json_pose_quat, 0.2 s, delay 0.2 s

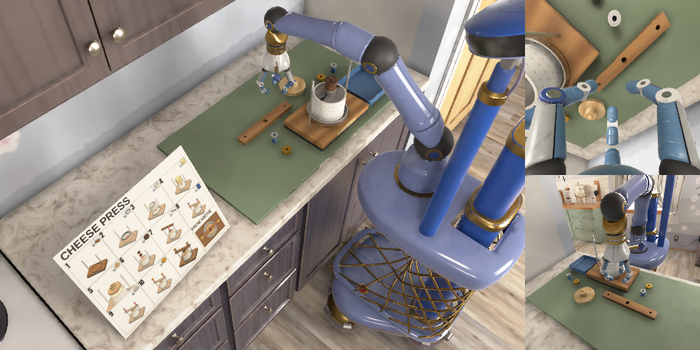R 570 125 161, 1 1 -100, 97 25 1, 47, tips 0 -33 146, 26 15 146, -27 15 146. Base. Camera -229 1039 1231, 43 -45 -78, -73 -68 -1
{"arm": {"position": [0.570, 0.125, 0.161], "rotation": [0.001, 0.612, 0.791, 0.006], "gripper": 0.047, "thumb": [0.000, -0.033, 0.146], "index": [0.026, 0.015, 0.146], "middle": [-0.027, 0.015, 0.146]}, "base": [0.000, 0.000, 0.000]}

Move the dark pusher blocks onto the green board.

{"arm": {"position": [0.521, 0.062, 0.213], "rotation": [0.000, 0.477, 0.879, 0.000], "gripper": 0.051, "thumb": [0.000, -0.034, 0.146], "index": [0.028, 0.017, 0.146], "middle": [-0.029, 0.017, 0.146]}}
